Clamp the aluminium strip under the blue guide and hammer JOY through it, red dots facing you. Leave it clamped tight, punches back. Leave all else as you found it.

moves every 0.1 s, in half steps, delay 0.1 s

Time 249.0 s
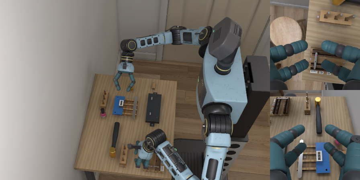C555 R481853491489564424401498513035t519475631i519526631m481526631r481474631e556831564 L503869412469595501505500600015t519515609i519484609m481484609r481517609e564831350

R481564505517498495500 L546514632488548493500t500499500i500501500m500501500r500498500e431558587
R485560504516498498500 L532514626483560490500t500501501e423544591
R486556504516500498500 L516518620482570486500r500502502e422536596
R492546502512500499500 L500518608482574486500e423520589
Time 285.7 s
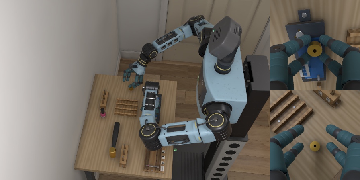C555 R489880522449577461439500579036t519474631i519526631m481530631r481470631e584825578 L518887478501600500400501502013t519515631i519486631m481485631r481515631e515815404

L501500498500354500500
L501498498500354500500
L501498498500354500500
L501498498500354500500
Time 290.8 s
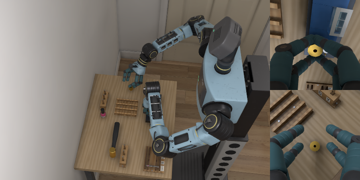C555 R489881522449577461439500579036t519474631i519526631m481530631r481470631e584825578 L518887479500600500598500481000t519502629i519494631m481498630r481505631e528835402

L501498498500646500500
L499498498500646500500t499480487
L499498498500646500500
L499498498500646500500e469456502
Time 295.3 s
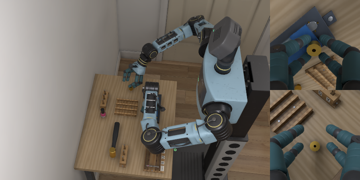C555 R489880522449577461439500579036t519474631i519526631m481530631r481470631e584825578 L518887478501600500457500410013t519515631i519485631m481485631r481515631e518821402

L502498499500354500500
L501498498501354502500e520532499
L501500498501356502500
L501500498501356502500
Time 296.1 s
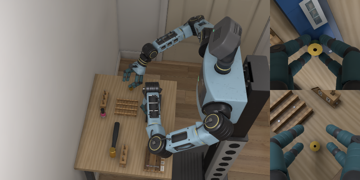C555 R489880522449577461439500579036t519474631i519526631m481530631r481470631e584825578 L518887478500600500590500457013t519515631i519485631m481485631r481515631e527833402

L502498499501354502500
L502498499501354502500
L501500498501356502500
L501500498500356500500e542534516
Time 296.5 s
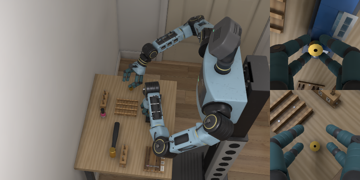C555 R489880522449577461439500579036t519474631i519526631m481530631r481470631e584825578 L518887478500600500588500547013t519515631i519485631m481485631r481515631e533840404

L501500498500354500500
L502500499498354501500
L503500497498362501500
L503500497498402501500e531520516
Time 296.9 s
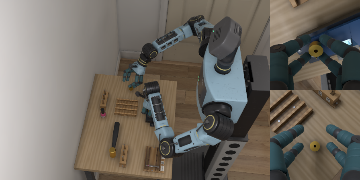C555 R489880522449577461439500579036t519474631i519526631m481530631r481470631e584825578 L518887478500600500535500594013t519515631i519485631m481485631r481515631e541845407

L503500497499446502500
hold
hold
hold
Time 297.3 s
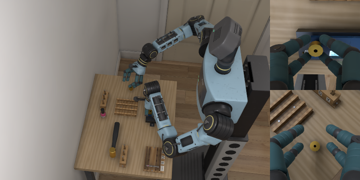C555 R489880522449577461439500579036t519474631i519526631m481530631r481470631e584825578 L518887478500600499511501599013t519515631i519485631m481485631r481515631e543847408

hold
Lt500496500i500504500m500505500r500495500
L499500498
Lt500496500i500504500m500505500r500495500
L499500498502508499500t500496500i500505500m500505500r500495500
L502500499502546499500t500496500m500505500r500495500
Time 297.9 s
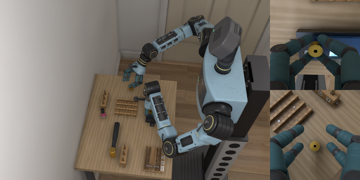C555 R489880522449577461439500579036t519474631i519526631m481530631r481470631e584825578 L518887478500600499512501599005t519511631i519489631m481490631r481511631e543847408

L501500498500590500500t500496500i500505500m500500499r500494500
L501498498500626500500t500496500i500504500m500499499
L499498498500640500500t500494497i500510495m500512495r500488494e449462481
L499498498500646500500t500484491i500526484m500528485r500473483
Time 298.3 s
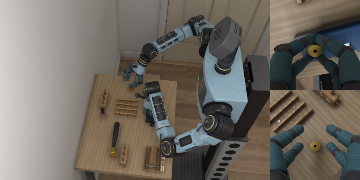C555 R489880522449577461439500579036t519474631i519526631m481530631r481470631e584825578 L518887479499600499558501582000t519506631i519493631m481492630r481507632e537843405

L499498498500646500500t500476484i500536472m500538473r500463471
L499498498500646500500t500476484i500536471m500537471r500462469
L501498498499646498500
L502498499501646498500m500535472e458458491
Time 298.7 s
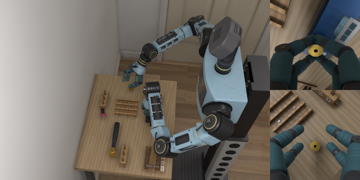C555 R489880522449577461439500579036t519474631i519526631m481530631r481470631e584825578 L517887478499600500599501512000t519504629i519495630m481497630r481506631e530837403

L501498498499646498500t499477485
L501498498499646498500
L501498498500646500500
L501498498500646500500
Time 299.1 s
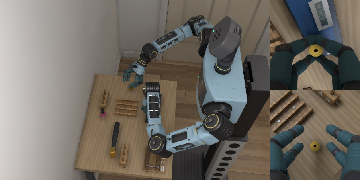C555 R489881523449577461439500579036t519474631i519526631m481530631r481470631e584825578 L518887479499600500576500434000t519504629i519495630m481497630r481506631e524830402

L501498496502646499500
L501498496499646498500i500535472
L501498496499646498500e474458503
L499498496500646500500
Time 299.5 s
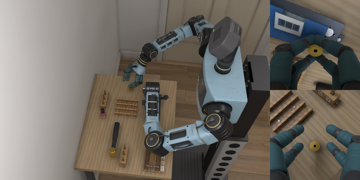C555 R489880523449577461439500579036t519474631i519526631m481530631r481470631e584825578 L518887479500600501502501400000t519503629i519495630m481497630r481506631e520824402

L499498496500646500500i500536471
L499498496500646500500
L499498496500646500500
L499498498500646500500
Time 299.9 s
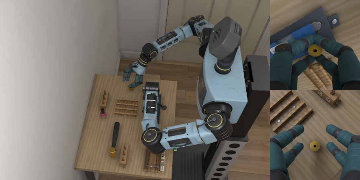C555 R489880523449577461439500579036t519474631i519526631m481530631r481470631e584825578 L518887479501600500420501440000t519503629i519494631m481496630r481506631e517818403

L499498498500646500500
L499498498500646500500
L499498498500644500500e487464512
L499498498501644502500
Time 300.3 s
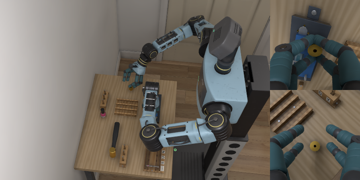C555 R489880522449577461439500579036t519474631i519526631m481530631r481470631e584825578 L518887479501600500400501508000t519503629i519494631m481496630r481506631e515813404

L499498498501646502500
L499498498501646502500
L499498498500638500500
L499498498500600500500
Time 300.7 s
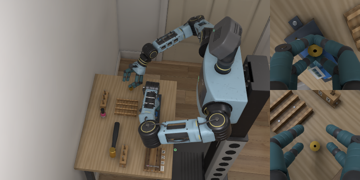C555 R489880522449577461439500579036t519474631i519526631m481530631r481470631e584825578 L518887478500600500439500579000t519503629i519494631m481497630r481506631e513809406

hold
hold
hold
hold
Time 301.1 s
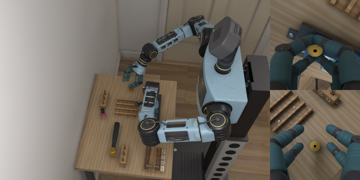C555 R489880522449577461439500579036t519474631i519526631m481530631r481470631e584825578 L518887478500600499469501595000t519503629i519494631m481497630r481506631e513807406

hold
Lt500481488i500534474m500532476r500466473
Lt500492495i500519488m500517489r500480487
Lt500506501i500499498m500497499r500501498
Lt499511502i500492500m500489501r500508500
Lr500508500
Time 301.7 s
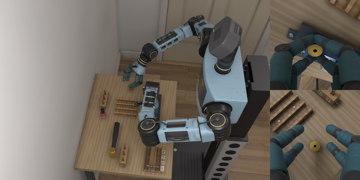C555 R489880522449577461439500579036t519474631i519526631m481530631r481470631e584825578 L518887479500600499469501595000t519507629i519493630m481495629r481508631e513807406

L499498496500500500500i500493501m500491502
hold
L501498498m500499500
L502498499500474500500
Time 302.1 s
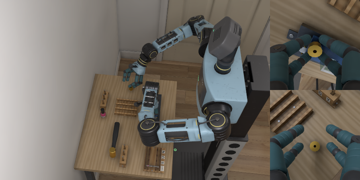C555 R489880522449577461439500579036t519474631i519526631m481530631r481470631e584825578 L517887478500600499469501595013t518514631i519485631m481485631r481514631e513807406

L502498499500430500500
L502500499500388500500
L501500498501366502500e507520494
L503500497501358502500
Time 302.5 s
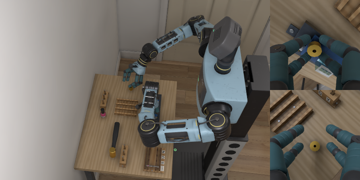C555 R489880522449577461439500579036t519474631i519526631m481530631r481470631e584825578 L517887478501600499427501568013t518514631i519485631m481486631r481515631e514810405

L501498498500356500500
L504500499500354500500
L501500498500354500500
L501500498500354500500
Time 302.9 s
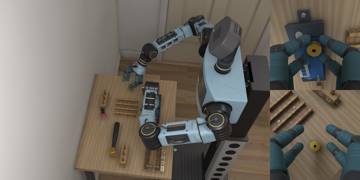C555 R489881522449577461439500579036t519474631i519526631m481530631r481470631e584825578 L518887479500600500400500492013t518514631i519485631m481486631r481515631e515815404

L501500498500354500500e512528491
L501498498500354500500
L502498499500354500500
L501498498500354500500
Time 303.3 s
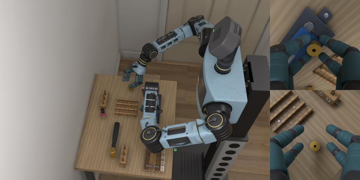C555 R489881522449577461439500579036t519474631i519526631m481530631r481470631e584825578 L517887478501600500431500427013t518514631i519485631m481486631r481515631e517820403

L501500498500354500500
L501500498500354500500
L501500498500354500500e520532499
L501500498501354502500
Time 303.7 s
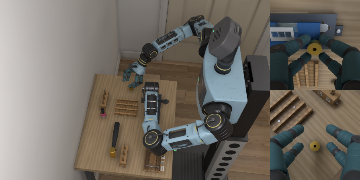C555 R489880522449577461439500579036t519474631i519526631m481530631r481470631e584825578 L517887478501600500508500400013t518514631i519485631m481486631r481515631e521826402

L501500498501354502500
L503500497500354500500
L504498499500356500500
L504498499500356500500e529536507
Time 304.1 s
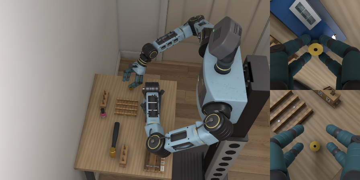C555 R489880522449577461439500579036t519474631i519526631m481530631r481470631e584825578 L517887478500600500585500448013t518514631i519485631m481486631r481515631e526832402

L502498499500354500500
L501500498501354502500
L501500498501354502500
L501500498499354502500
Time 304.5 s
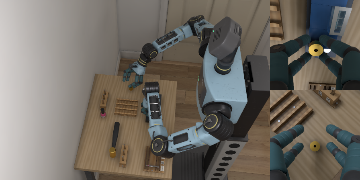C555 R489880522449577461439500579036t519474631i519526631m481530631r481470631e584825578 L517887479500600500596500528013t518514631i519485631m481486631r481515631e531838403

L501500498498354501500e542534518
L502500499500354500500
L504500499500356500500
L504500499500380500500
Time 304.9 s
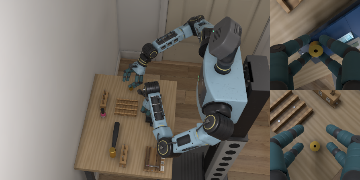C555 R489880523449577461439500579036t519474631i519526631m481530631r481470631e584825578 L517887479500600500543500590013t518514631i519485631m481486631r481515631e539844406

L503498497498424501500
hold
hold
hold
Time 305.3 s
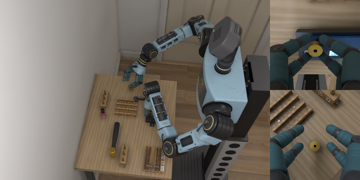C555 R489880522449577461439500579036t519474631i519526631m481530631r481470631e584825578 L518887478500600499512501599013t518514631i519485631m481486631r481515631e543847408

L501500498
Lt500496500i500505500m500504500r500495500
L501502498
Lt500496500i500505500m500504500e495496495
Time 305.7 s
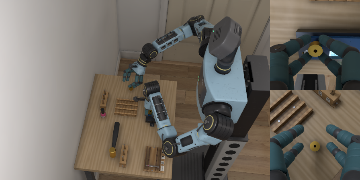C555 R489880522449577461439500579036t519474631i519526631m481530631r481470631e584825578 L518887478500600499512501599007t518512631i519488631m481488631r481512631e543847408

L501502498t500496500i500505500m500504500r500495500
L501500498501508502500t500496500i500505500m500504500r500495500
L501500498501546502500t500496500i500505500m500504500r500495500
L501500498500592500500i500502500m500499500r500497500
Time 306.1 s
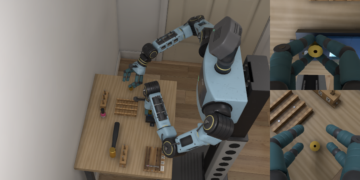C555 R489880523449577461439500579036t519474631i519526631m481530631r481470631e584825578 L518887478500600499518501598000t518508631i519493631m481492631r481508632e542846407

L499500498500626500500t500491495i500515492m500514493r500484492
L501500498499640498500t500482489i500528481m500527483r500471481e449464481
L499498498502644499500t500475483i500538469m500536472r500462469
L499498498502646499500i500537470r500463470
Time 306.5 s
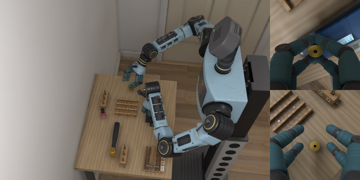C555 R489880522449577461439500579036t519474631i519526631m481530631r481470631e584825578 L518888478499600500586501552000t519503629i519497630m481497628r481504630e534841404

L499498498502646499500t500478485i500534472m500532475r500465472
L501496498500648500500t500478486
L501496498500646500500e461456494
L501498498499646498500i500535472r500464471
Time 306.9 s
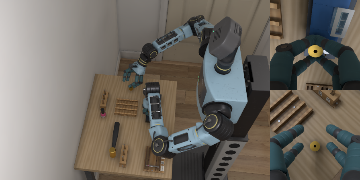C555 R489880523449577461439500579036t519474631i519526631m481530631r481470631e584825578 L518887479499600500598501481000t519503629i519496630m481497629r481505631e528835402

L499498498499646498500
L501498498499648498500i500535471r500463470
L501498496500648500500
L499498496500646500500
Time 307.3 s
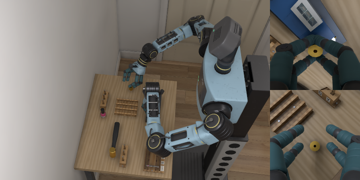C555 R489880523449577461439500579036t519474631i519526631m481530631r481470631e584825578 L518887479500600500552500414000t519502628i519495631m481498628r481505631e523828402

L499498498500646500500e471458502
L499498498500646500500i500537470
L499498496500646500500
L499498496499646498500
